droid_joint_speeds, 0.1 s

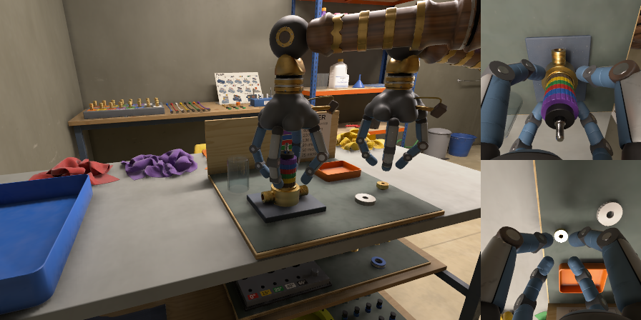R joints 58 64 -94 119 65 -100 28, 571 -232 93, 0 0 -100, 86 51 -1, 40, tips 0 -30 178, 30 0 179, 0 30 179, -30 0 179. L joints -69 75 95 101 -74 -88 -4, 644 44 96, -1 0 -100, -87 -49 1, 70, tips 0 45 179, 45 0 179, -1 -45 179, -45 0 179. Torso joints 401. Camera 202 439 331, 80 -50 -33, -53 -85 -2

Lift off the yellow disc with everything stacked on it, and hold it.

[0.00, 0.00, 0.00, 0.00, 0.00, 0.00, 0.00, 0.79, 0.000, 0.000, 0.000, 0.000, 0.000, 0.000, 0.000, 0.000, 0.000, 0.000, 0.000, 0.000, 0.00, 0.00, 0.02, -0.02, 0.00, 0.03, 0.01, 0.64, 0.000, 0.000, 0.000, 0.000, 0.000, 0.000, 0.000, 0.000, 0.000, 0.000, 0.000, 0.000, -0.002]
